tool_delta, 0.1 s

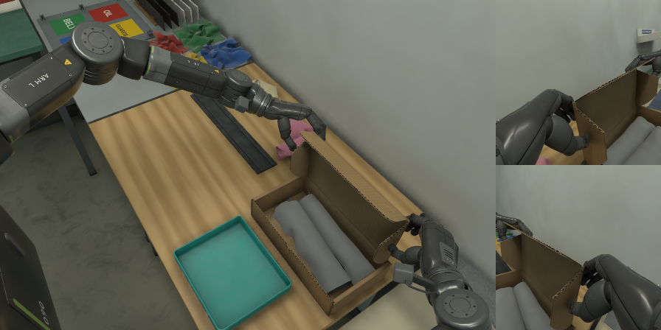R 296 653 379, -25 78 58, 49 -41 76, 34, tips 15 22 124, 21 71 126, 4 71 125, -13 72 122, -28 73 110. L 143 652 620, 42 78 -47, -90 41 -14, 34, tips 15 -23 125, 21 -71 126, 4 -71 126, -12 -72 122, -27 -74 109. Base. Camera 841, 0 76 65, 100 0 0

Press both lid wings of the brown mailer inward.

R504492499498499498499t501501501i500500500m500500500r500500500l500500500 L505508500502499502501t501500500i500501500m500500500r500500500l500500500 B500500500
